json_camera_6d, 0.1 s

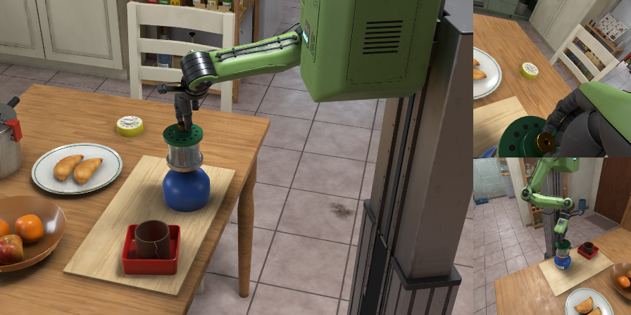R -126 -84 1613, -2 83 56, -23 -55 80, 14, tips 11 33 123, 24 65 125, 6 59 123, -10 43 55. Base. Camera 1086, 1 -83 -56
{"arm": {"position": [-0.126, -0.084, 1.613], "rotation": [-0.972, 0.116, -0.203, -0.233, -0.553, 0.800], "gripper": 0.014, "thumb": [0.011, 0.033, 0.123], "index": [0.024, 0.065, 0.125], "middle": [0.006, 0.059, 0.123], "ring": [-0.010, 0.043, 0.055]}, "base": [0.000, 0.000, 0.000]}

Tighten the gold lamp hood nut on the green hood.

{"arm": {"position": [-0.127, -0.084, 1.614], "rotation": [-0.984, -0.134, 0.119, 0.174, -0.551, 0.816], "gripper": 0.001, "thumb": [0.016, 0.043, 0.120], "index": [0.023, 0.058, 0.123], "middle": [0.006, 0.060, 0.123], "ring": [-0.010, 0.042, 0.056]}, "base": [0.000, 0.000, 0.000]}
